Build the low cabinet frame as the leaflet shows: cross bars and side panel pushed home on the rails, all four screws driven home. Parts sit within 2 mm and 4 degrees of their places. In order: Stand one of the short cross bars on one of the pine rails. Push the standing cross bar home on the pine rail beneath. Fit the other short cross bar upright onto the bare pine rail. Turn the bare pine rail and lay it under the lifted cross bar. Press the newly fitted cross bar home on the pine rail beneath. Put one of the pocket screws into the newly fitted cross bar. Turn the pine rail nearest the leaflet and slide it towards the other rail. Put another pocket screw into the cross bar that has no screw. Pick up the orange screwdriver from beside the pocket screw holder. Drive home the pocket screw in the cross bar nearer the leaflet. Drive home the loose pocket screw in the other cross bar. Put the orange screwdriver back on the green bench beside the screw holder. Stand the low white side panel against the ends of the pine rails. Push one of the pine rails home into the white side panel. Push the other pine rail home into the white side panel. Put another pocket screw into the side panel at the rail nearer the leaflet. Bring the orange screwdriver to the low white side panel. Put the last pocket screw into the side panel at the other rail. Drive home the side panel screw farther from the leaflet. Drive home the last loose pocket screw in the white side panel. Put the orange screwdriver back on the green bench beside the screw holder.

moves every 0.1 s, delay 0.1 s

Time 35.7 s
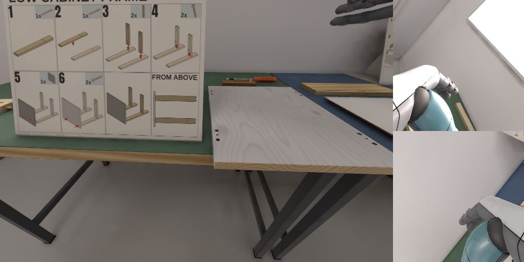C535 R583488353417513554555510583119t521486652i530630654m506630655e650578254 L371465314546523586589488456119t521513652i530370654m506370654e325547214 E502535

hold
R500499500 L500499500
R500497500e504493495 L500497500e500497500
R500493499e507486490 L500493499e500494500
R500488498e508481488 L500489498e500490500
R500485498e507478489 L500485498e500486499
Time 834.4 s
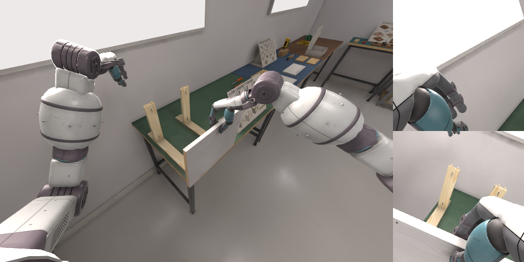C546 R522608361486598486430500572012t521541653i534573655m509574654e640584288 L416574402502591542530540413016t521460654i534424654m509424655e388623291 E502546

R500500500t503515495i498492497m499493497
Rt499500500i500500501m500499500
Rt500499500i500501500m500501500
Rm500501500
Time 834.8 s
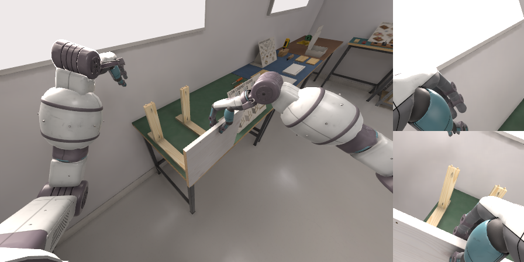C546 R522609361486598486430500572014t521539653i534574656m509574654e640584288 L416574402502591542530540413016t521460654i534424654m509424655e388623292 E502546

Ri500501499m500501499
Rt501500500i500502500m500502500
Rt500496500i500506500m500505500
Rt500492500i500509500m500508501
Rt500489499i500511499m500511500
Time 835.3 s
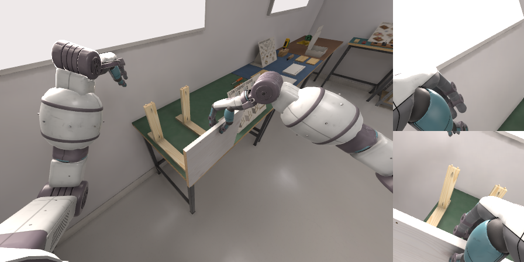C546 R522609361486598486430500572019t521538653i534577655m509577654e640584288 L416574402502591542530540413016t521460654i534424654m509424655e388623291 E502546

Rt500492500i500509500
Rt500496500
Ri500502500
R500488500
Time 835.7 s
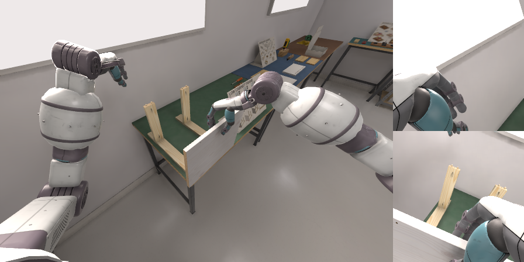C546 R522609361486598486430500572040t521527653i534588655m509588654e640584288 L416574402502591542530540413016t521460654i534424654m509424655e388623291 E502546

R500468500
R501454506502503499500
R503457517506508499500e499480512
R505467526509513499500t500504500i500497500m500497500
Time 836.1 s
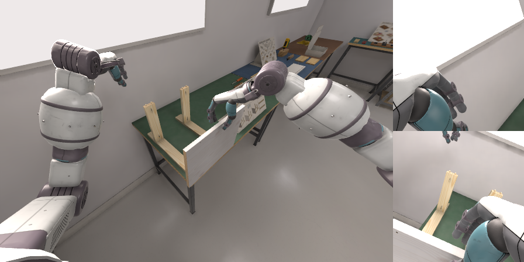C546 R523599362486598487431500573040t521527653i534588655m509588654e640580291 L416573402502591542530540413016t521460654i534424654m509424655e388623292 E502546

R506475530510515499500t500507500i500493500m500493500
R506480531510516499500t500510500i500490500m500490500
R506484531511516499500t500502500i500499500m500499500
R505486531511515499500t501511498i499495499m500496499
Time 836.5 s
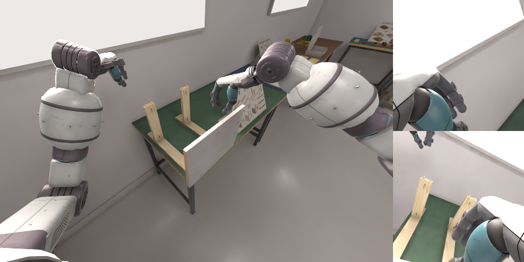C546 R525587374486599502447491584028t521534653i534582655m509582654e639576294 L416574402502591542530540413016t521460654i534424654m509424655e388623291 E502546

R504486531511515499500t501500500i500498500m500498500
R505486531511516499500t500503500i500496500m500496500
R505488531512516498500t500498501i500499501m500500501
R504488531512516498500t500510498i499496499m500496499
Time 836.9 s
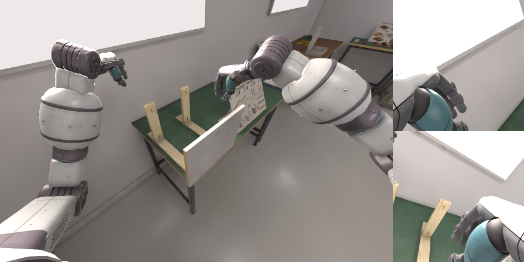C546 R527581387489598519465479591020t522538653i534579654m509578654e636576298 L416574402502591542530540413016t521460654i534424654m509424655e388623291 E502546

R504488532511516498500t500499500i500499500m500499500
R504488532511516499500t500501500i500498500e484501515
R505489532511516499500t500506499i500495499m500496499
R503491525509512498500t500499501i500499500m500500501
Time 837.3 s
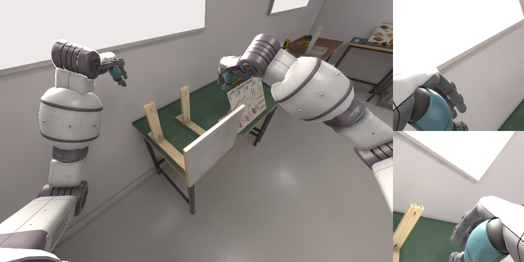C546 R529576400496594534485466593016t522540652i534577654m509577654e629577304 L416574402502591542530540413016t521460654i534424654m509424655e388623291 E502546

R501495513506507498500t500502500i500499500m500499500
R500499503503502499500t500495501i500503501m500502501
hold
R501500500
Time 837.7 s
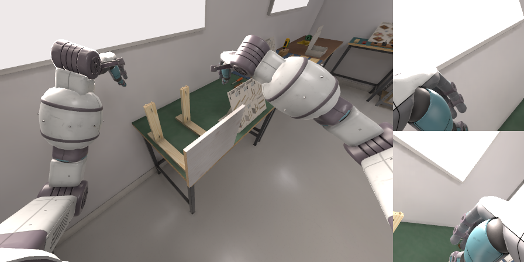C546 R530573407502591542495458591012t522542653i533575654m509576654e626577307 L416574402502591542530540413016t521460654i534424654m509424655e388623291 E502546

hold
hold
hold
B500497502
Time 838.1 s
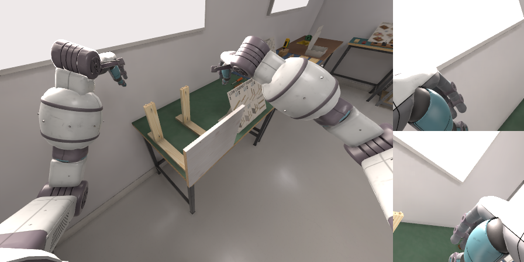C546 R531573407502590543495458590016t522540653i533576655m509576655e626577307 L416574402502591542530540413016t521460654i534424654m509424655e388623291 E502546

B500494505
B500491508
B500488511
B501485514
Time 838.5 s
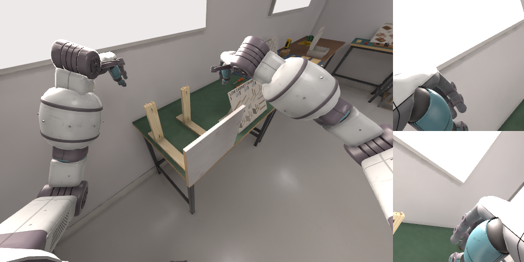C546 R531573407502590543495458590016t522540653i533576655m509576655e626577307 L416574402502591542530540413016t521460654i534424654m509424655e388623291 E502546

B501482516
B501479518
B500476521
B501473524
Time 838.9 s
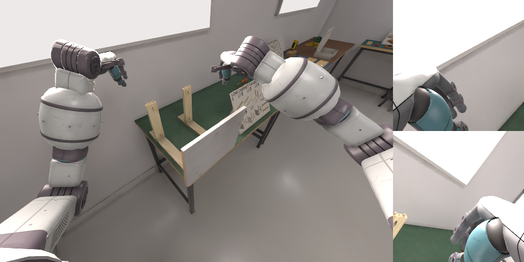C546 R531574407502590543495458590016t522540653i533576655m509576655e626577307 L416574402502591542530540413016t521460654i534424654m509424655e388623291 E502546

B501471526
B501469527
B501467529
B501465531
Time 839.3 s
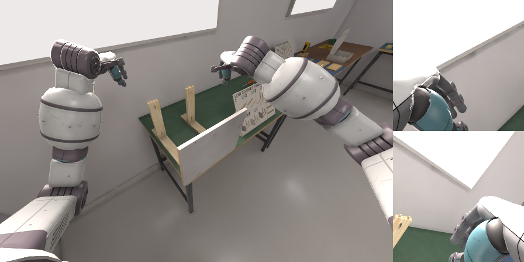C546 R531573407502590543495457590016t522540653i533576655m509576655e626577307 L416573402502591542530540413016t521460654i534424654m509424655e388623292 E502546

B502463533
B502462534
B502460535
B501459536
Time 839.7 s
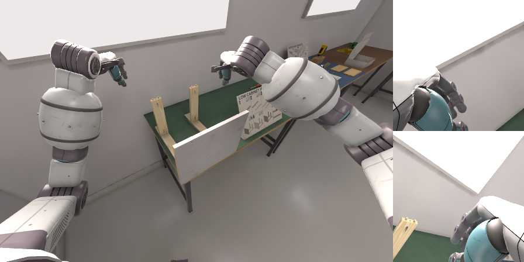C546 R531573407502590543495457590016t522540653i533576655m509576655e626577307 L416573402502591542530540413016t521460654i534424654m509424655e388623292 E502546

B502458537
B502458538
B502457538
B502457538
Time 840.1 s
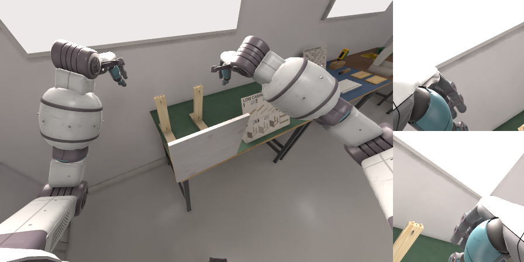C546 R531573407502590543495457590016t522540653i533576655m509576655e626577307 L416573402502591542530540413016t521460654i534424654m509424655e388623292 E502546

B502457538
B502457538
B502458537
B502459536
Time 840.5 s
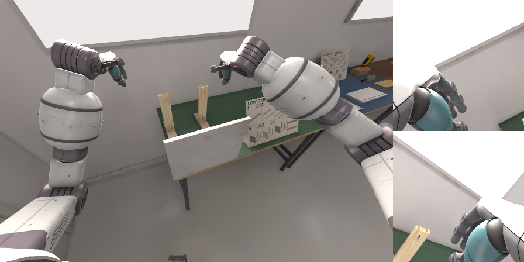C546 R531573407502590543495458590016t522540653i533576655m509576655e626577307 L416573402502591542530540413016t521460654i534424654m509424655e388623291 E502546

B502460535
B502461535
B501462534
B501464532
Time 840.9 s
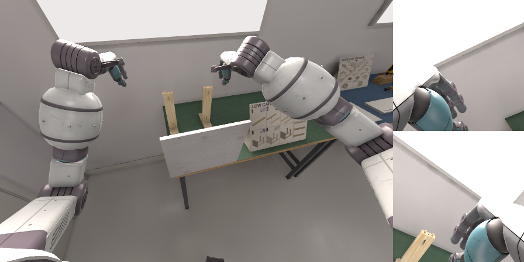C546 R531573407502590543495458590016t522540653i533576655m509576655e626577307 L416573402502591542530540413016t521460654i534424654m509424655e388623291 E502546

B501466530
B501468528
B501470527
B501472525
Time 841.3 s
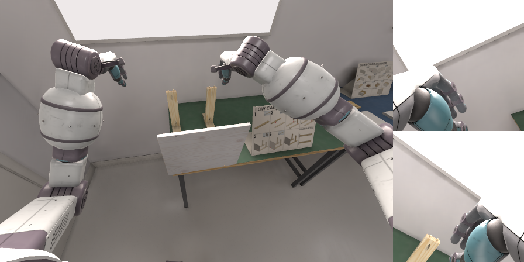C546 R530573407502590543495457590016t522540653i533576655m509576655e625577307 L416573402502591542530540413016t521460654i534424654m509424655e388623292 E502546

B501475522
B501478519
B501481517
B500483515
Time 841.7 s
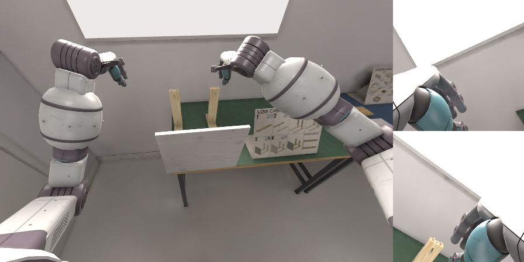C546 R530573407502590543495458590016t522540653i533576655m509576655e625577307 L416573402502591542530540413016t521460654i534424654m509424655e388623291 E502546

R499500500 B500486512
B500489509
B500493506
B500496504
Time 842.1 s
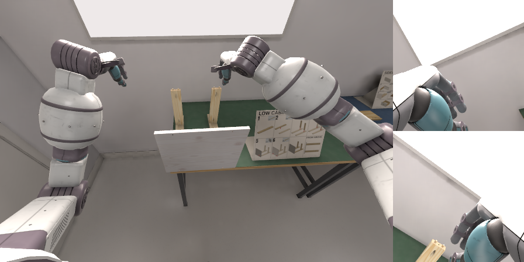C546 R530573407502590543495458590016t522540653i533576655m509576655e625577307 L416573402502591542530540413016t521460654i534424654m509424655e388623292 E502546

hold
B500498501
B500496500
B501493500
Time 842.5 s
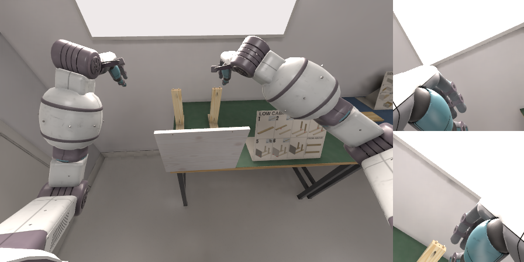C546 R531573407502590543495458590016t522540653i533576655m509576655e626577307 L416574402502591542530540413016t521460654i534424654m509424655e388623291 E502546

B501490501
B501487501
B500485502
B500483501
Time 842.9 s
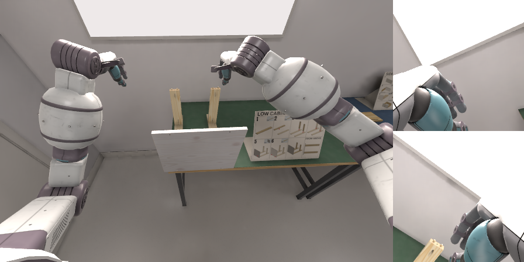C546 R531573407502590543495458590016t522540653i533576655m509576655e626577307 L416574402502591542530540413016t521460654i534424654m509424655e388623291 E502546

B501481502
B501478502
B501476502
B501474502
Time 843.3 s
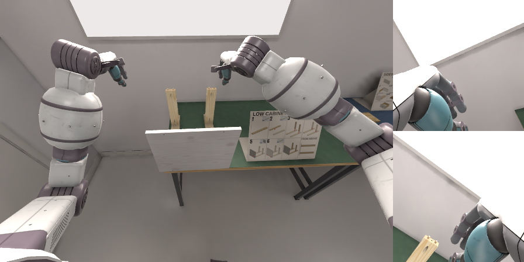C546 R531573407502590543495457590016t522540653i533576655m509576655e626577307 L416573402502591542530540413016t521460654i534424654m509424655e388623292 E502546

B502472502
B502470503
B501469503
B501467503
